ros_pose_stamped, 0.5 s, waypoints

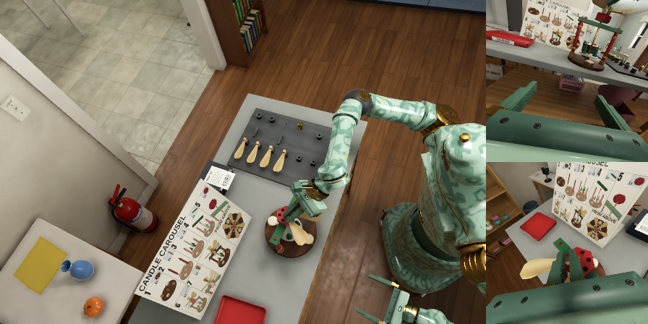R 658 71 240, 70 36 -62, 47 -88 2, 10. L 432 289 17, 87 -47 -17, -47 -88 4, 110. Base. Camera 598 398 1263, 18 -46 -87, -98 1 -20
right_pose: {position: {x: 0.6581, y: 0.0712, z: 0.2399}, orientation: {x: -0.872, y: -0.223, z: -0.426, w: 0.095}}
right_gripper: {position: 0.0100}
left_pose: {position: {x: 0.4322, y: 0.2888, z: 0.0169}, orientation: {x: 0.743, y: -0.176, z: 0.622, w: 0.171}}
left_gripper: {position: 0.1100}
base: {forward: 0.0000, left: 0.0000, turn_left: 0.000}

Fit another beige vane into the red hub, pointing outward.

right_pose: {position: {x: 0.6536, y: 0.0654, z: 0.2402}, orientation: {x: -0.821, y: -0.367, z: -0.403, w: 0.170}}
right_gripper: {position: 0.0000}
left_pose: {position: {x: 0.4322, y: 0.2887, z: 0.0169}, orientation: {x: 0.743, y: -0.176, z: 0.622, w: 0.171}}
base: {forward: 0.0000, left: -0.0001, turn_left: 0.000}
